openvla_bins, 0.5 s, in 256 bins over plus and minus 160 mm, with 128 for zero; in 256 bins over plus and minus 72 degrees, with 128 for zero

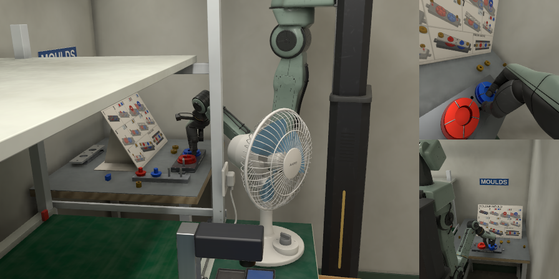R -68 45 1763, 0 96 29, -22 -28 93, 6, tips 20 38 149, 21 71 150, 8 54 76, -13 51 67. Base. Camera 1371, -3 -96 -27

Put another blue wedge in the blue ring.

125 118 123 129 127 126 27 128 123 128 127 133 128 128 128 130 128 127 130 128 128 128
